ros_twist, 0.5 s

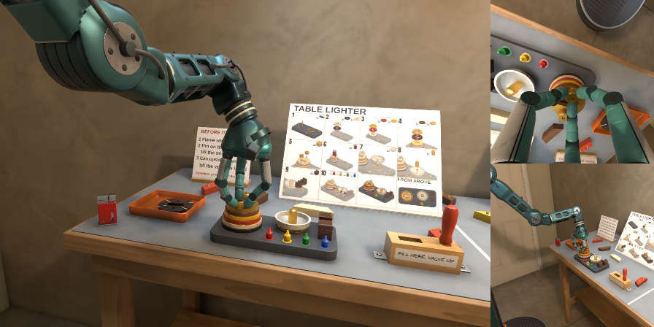R 554 -79 87, 0 6 -100, 0 100 6, 17, tips 0 -16 152, 14 8 151, -15 8 152. Base. Camera 26 -308 300, 90 38 -24, 40 -92 4

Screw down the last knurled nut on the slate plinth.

twist: {linear: {x: 0.001, y: 0.001, z: 0.001}, angular: {x: 0.03, y: -0.03, z: -2.11}}
gripper: {position: 0.002}
thumb: {thumb_x: 0.000, thumb_y: 0.000, thumb_z: 0.000}
index: {index_x: 0.000, index_y: 0.000, index_z: 0.000}
middle: {middle_x: 0.000, middle_y: 0.000, middle_z: 0.000}
cmd_vel: {linear: {x: 0.000, y: 0.000}, angular: {z: 0.000}}
